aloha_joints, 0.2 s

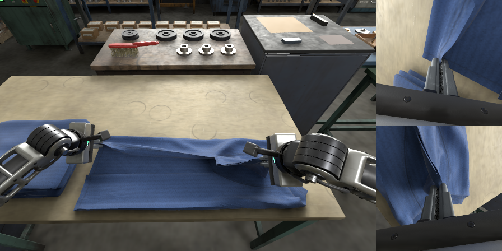R joints 22 56 -49 136 -152 85 -26, 368 -212 913, 47 0 -88, 88 -1 47, 3. L joints 7 47 -23 110 -152 64 -57, 466 302 857, 56 0 -83, -83 1 -56, 3. Torso joints 476. Base. Head 0 49. Camera 118 0 1347, 66 0 -75, 0 -100 0
[0.124, 0.828, -0.410, 1.916, -2.649, 1.122, -0.988, 0.02, 0.392, 0.983, -0.860, 2.369, -2.654, 1.488, -0.460, 0.03, 0.476, 0.000, 0.000, 0.000, 0.000, 0.850]

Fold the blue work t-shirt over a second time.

[0.086, 0.823, -0.402, 1.918, -2.682, 1.083, -0.979, 0.00, 0.334, 0.986, -0.895, 2.356, -2.731, 1.438, -0.438, 0.00, 0.476, 0.000, 0.000, 0.000, 0.000, 0.850]
